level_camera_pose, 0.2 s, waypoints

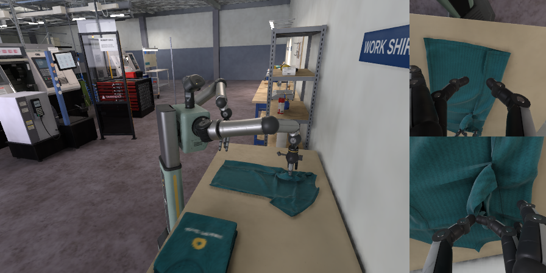R 526 742 1213, 1 100 0, 48 -1 88, 0, tips 0 -12 143, 23 78 145, 0 3 141, -23 78 145. L 130 618 1396, 0 100 0, 29 0 96, 32, tips 0 25 145, 23 -101 131, 0 -24 147, -23 -103 129. Base. Camera 822, -1 36 93, 100 3 0
R632686553501600500548499588000t500500500i500500500m500500500r500500500 L532655599500600500529500596032t500500500i500500500m500500500r500500500 B500500500

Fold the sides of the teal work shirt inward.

R633681556500600500545499589000t500526485m500470479 Li500498498
